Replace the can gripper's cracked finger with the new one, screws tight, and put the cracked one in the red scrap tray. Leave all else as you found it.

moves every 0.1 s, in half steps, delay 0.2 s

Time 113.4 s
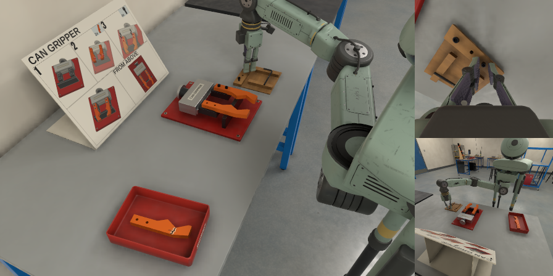C545 R533668510500600500468500595017e591623442

R500500500500500500500
hold
hold
hold
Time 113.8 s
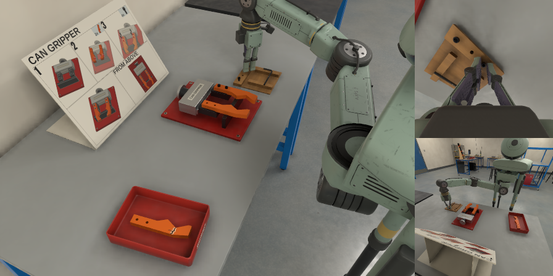C545 R533668510500600500468500595009e590623442

R500500500500500500497
hold
hold
R500490500e499488497
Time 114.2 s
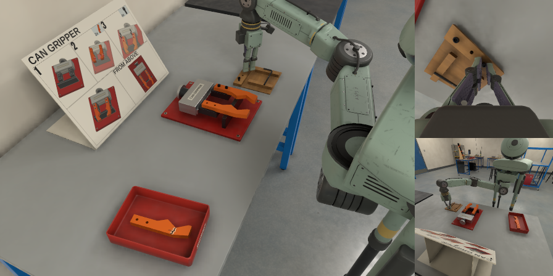C545 R533668510500600500468500595009e590623442

R500476500
R500460500
R498448499
R497428496500498500500
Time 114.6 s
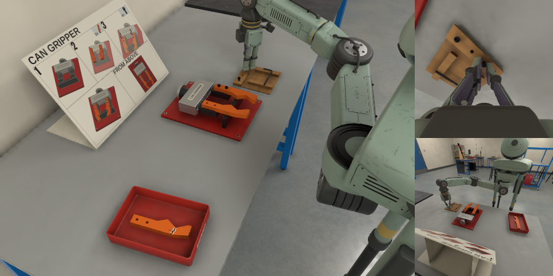C545 R533664510500600500468500595009e590620442

R494408490500490500500e478452491
R480418468500464500500e487454489
R465440443500436500500e503470490
R451470426500416500500e514490494
